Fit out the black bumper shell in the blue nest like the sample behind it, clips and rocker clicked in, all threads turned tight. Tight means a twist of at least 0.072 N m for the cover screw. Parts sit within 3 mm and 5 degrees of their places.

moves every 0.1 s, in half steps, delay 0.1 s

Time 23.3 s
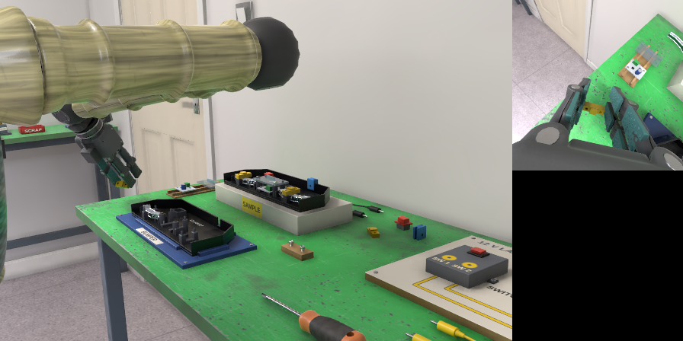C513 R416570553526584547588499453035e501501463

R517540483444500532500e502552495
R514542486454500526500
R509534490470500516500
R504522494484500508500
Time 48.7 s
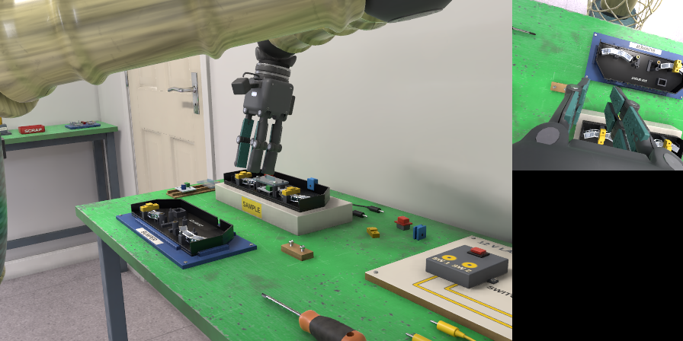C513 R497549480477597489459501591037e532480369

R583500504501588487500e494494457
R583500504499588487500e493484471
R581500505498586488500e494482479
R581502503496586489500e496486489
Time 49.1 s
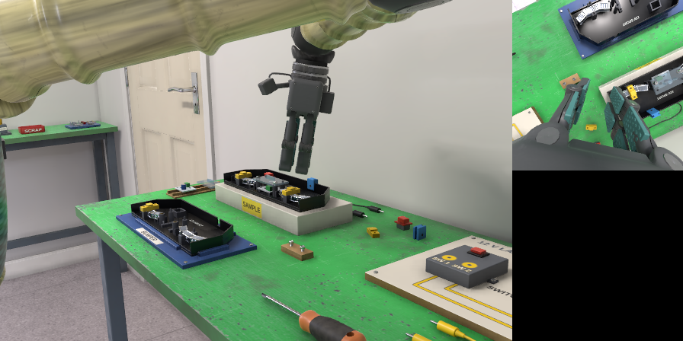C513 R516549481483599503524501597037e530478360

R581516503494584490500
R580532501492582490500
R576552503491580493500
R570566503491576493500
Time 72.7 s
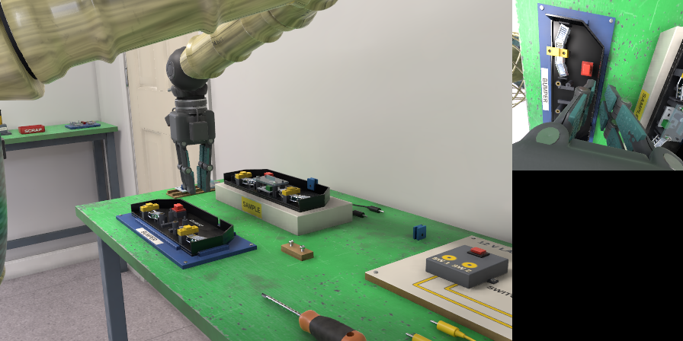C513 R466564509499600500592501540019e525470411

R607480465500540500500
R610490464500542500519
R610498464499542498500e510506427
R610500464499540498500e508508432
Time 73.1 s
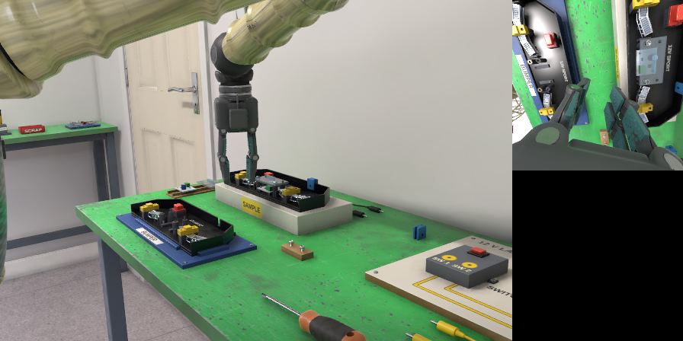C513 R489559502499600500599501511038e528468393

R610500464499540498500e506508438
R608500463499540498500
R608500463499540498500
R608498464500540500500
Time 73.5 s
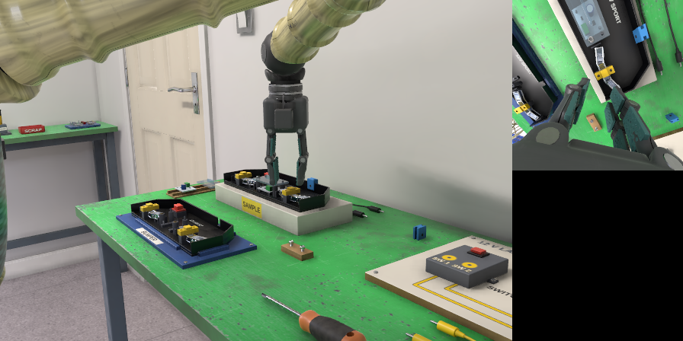C513 R513559494499600500598501480038e529470379

R608498464500540500500
R606502463499540498500
R605506466499540498500
R603514467499538498500e503520475
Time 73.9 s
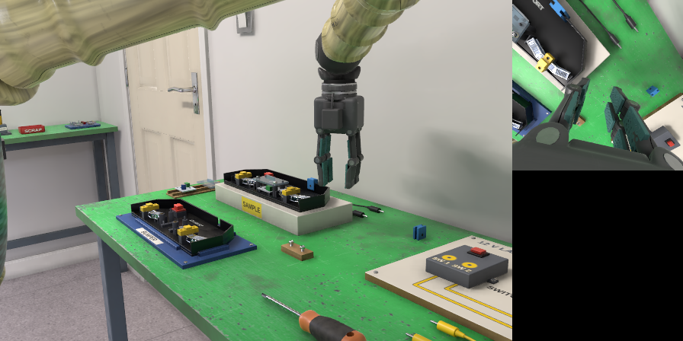C513 R536559486499600500588501452038e530471370

R600524465499538498500
R595534468499536498500
R580536473499530498500
R563532480499524498500
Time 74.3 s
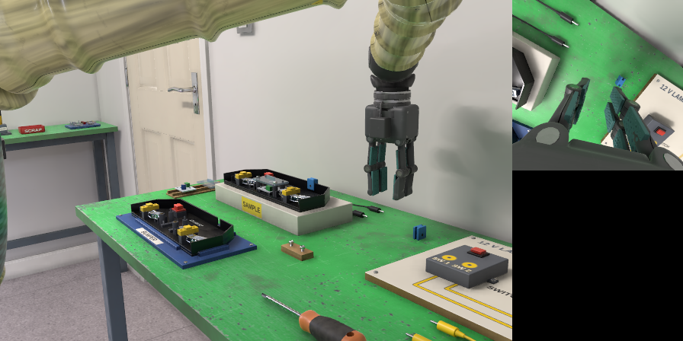C513 R558564478499600500571501429038e530475366

R542524486499516498500
R523518493501508497500
R510510498501504497500
hold
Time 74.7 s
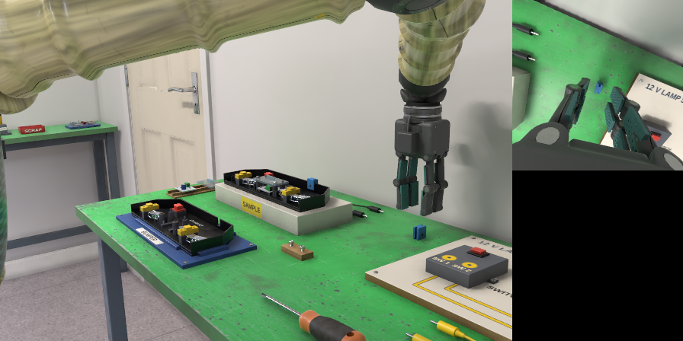C513 R568570475500600500561500421038e531479366

R499500503500500500500
R499502503
hold
R500502500
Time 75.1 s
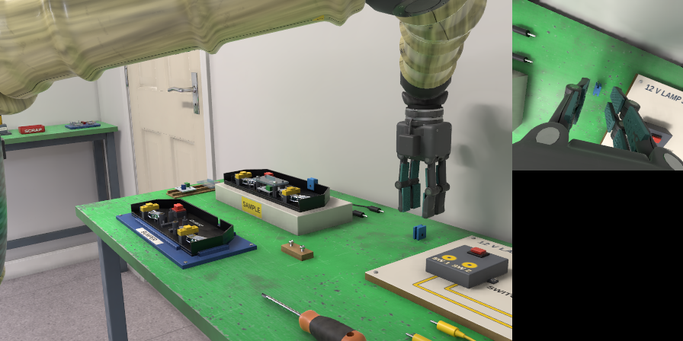C513 R569570475500600500560500420038e531479366

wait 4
R498498501
hold
R498498501
hold
hold
R498512501500500500487
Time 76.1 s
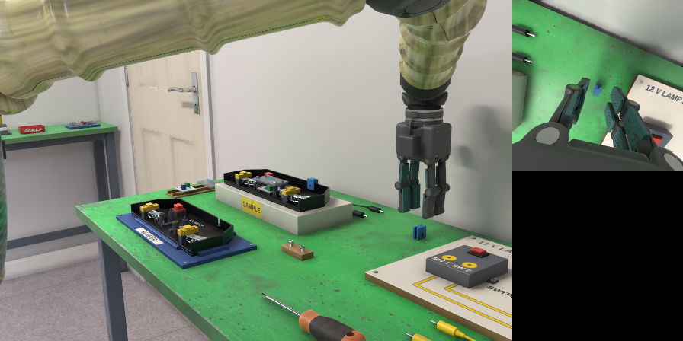C513 R569571475500600500560500420038e531479366

R496526500500502500500
R496538500
R497540499
R497532499
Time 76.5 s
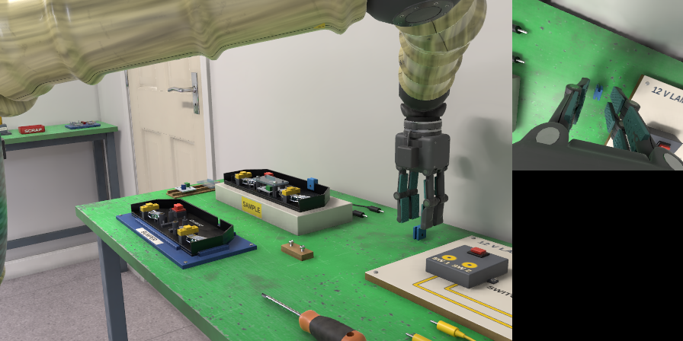C513 R568577475500600500560500420038e532481367

R500518500
R500508500
hold
hold
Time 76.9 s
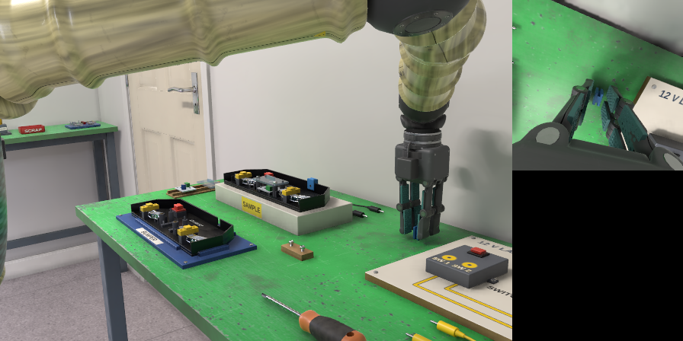C513 R568580475500600500559500420025e532483367

R498498501500500500482
hold
hold
hold
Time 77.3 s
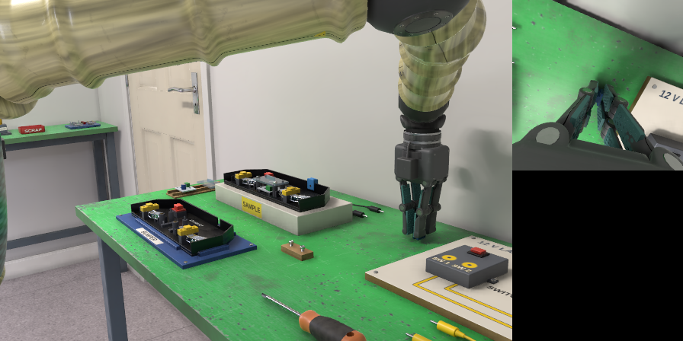C513 R568580475500600500559500420011e532483367

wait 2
R498492501500500500504
R494480500500498500500
R478464504499490498500
R458450508501480497500
R433438511503470497500
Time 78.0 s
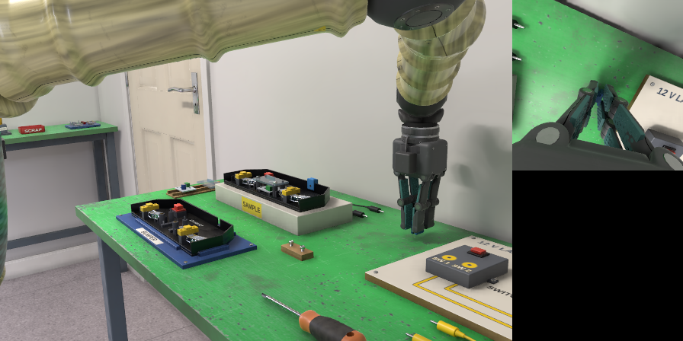C513 R566576475500600500562500421011e531481366

R415432514504460499500
R404432518504456499500e492474479
R398436520504454499500
R395448517504450499500
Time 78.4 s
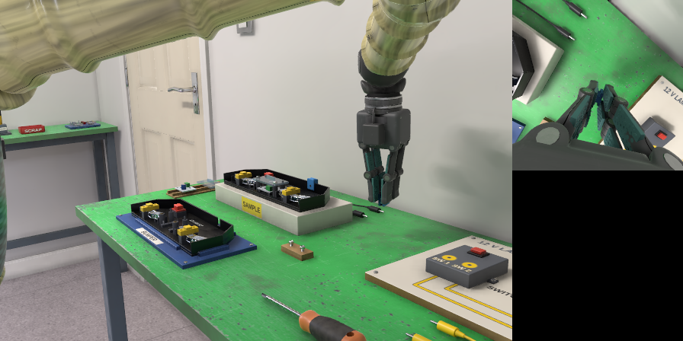C513 R550563478502600504581500441011e530474361

R393458518504448499500
R389478519504448500500
R386490521504446500500
R386502521504446500500
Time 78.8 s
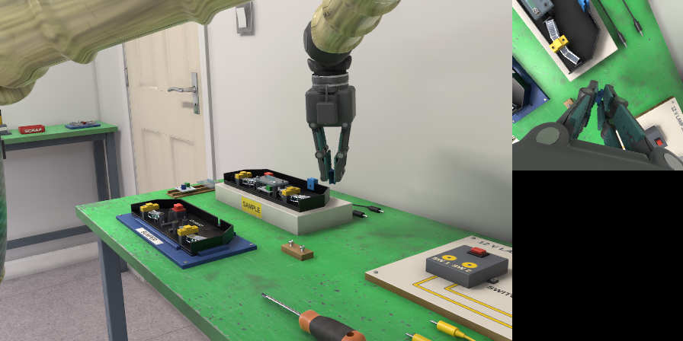C513 R527554481502600508597500475011e528469360

R388510520505448502500e505512519
R391522518505450502500
R395532517505450502500
R400542517506452504500
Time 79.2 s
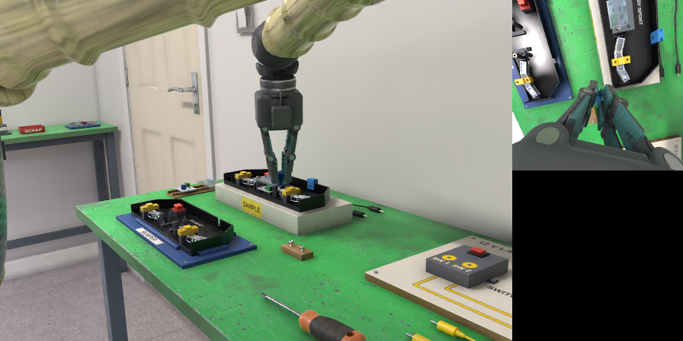C513 R503556485499599511599500513011e529470364

R408546516506456504500
R422542515503464503500
R440536510503472501500
R458528508503480501500e505522524
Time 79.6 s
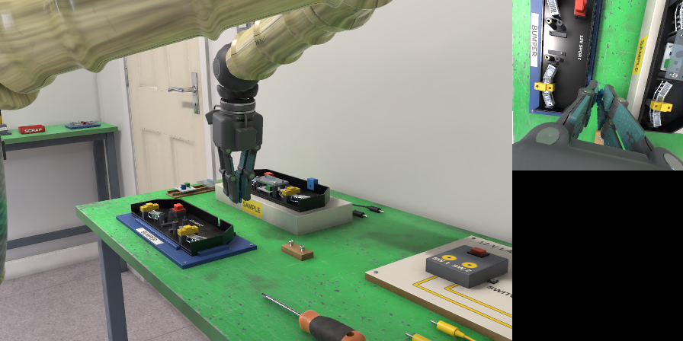C513 R484565488493599513590500544011e531474373

R472520505501488502500e506522515
R484510502501494502500e503512507
R492506501501496502500
hold
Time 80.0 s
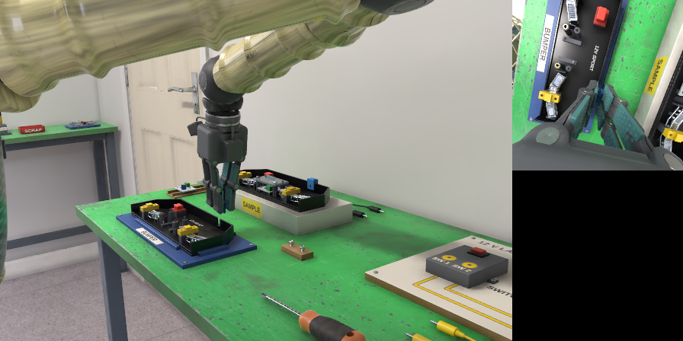C513 R477569489491599514585501553011e531478377

hold
R500502500
R498504501
hold
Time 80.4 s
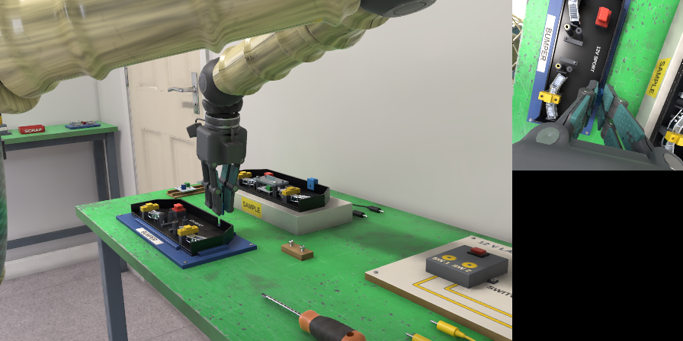C513 R477570489490599514584501554011e531478377

hold
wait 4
R500504500
R500508500
R499508503502498499500
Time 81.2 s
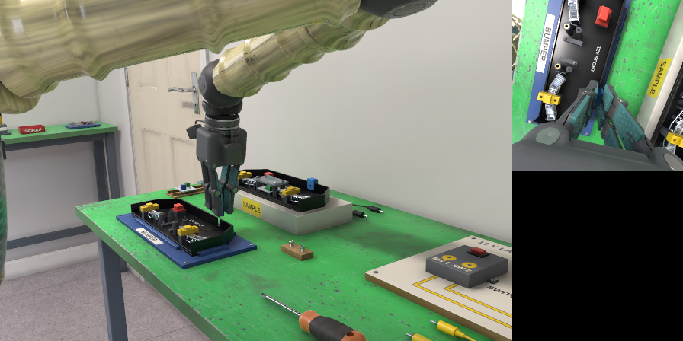C513 R477571489490599514584501554011e532479377

R499506503
R500504500500500500500
hold
R501502497
